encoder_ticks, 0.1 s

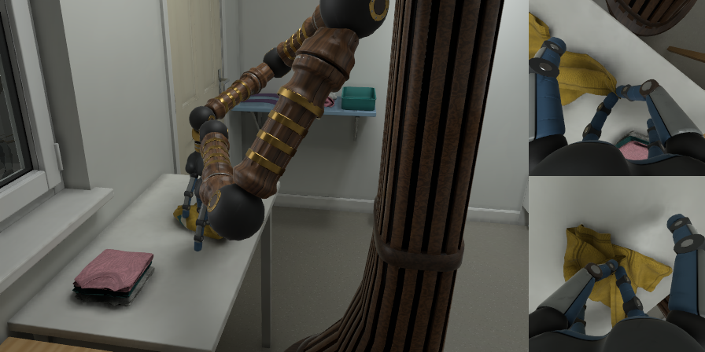R joints 53 62 -118 108 54 -76 -95, 533 -179 851, 0 0 -100, -95 32 0, 0, tips 0 -11 182, 115 0 177, 0 7 183, -116 0 177. L joints 49 37 -110 115 35 -99 59, 435 26 867, 0 0 -100, -97 22 0, 0, tips 0 11 174, 116 0 177, 2 -8 172, -116 0 177. Torso joints 510. Base. Camera 85 1178 1521, 17 -91 -38, -98 -18 -1
2649,2754,709,3275,2657,1187,973,0,0,-11,182,115,0,177,0,7,183,-116,0,177,2607,2469,796,3357,2443,924,2715,0,0,11,174,116,0,177,2,-8,172,-116,0,177,510,0,0,2048

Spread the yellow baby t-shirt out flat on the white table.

2645,2762,718,3285,2667,1178,972,0,0,22,159,116,0,177,0,-39,149,-116,0,177,2608,2469,795,3363,2442,922,2717,0,0,-5,163,116,0,177,0,14,156,-116,0,177,510,0,0,2048
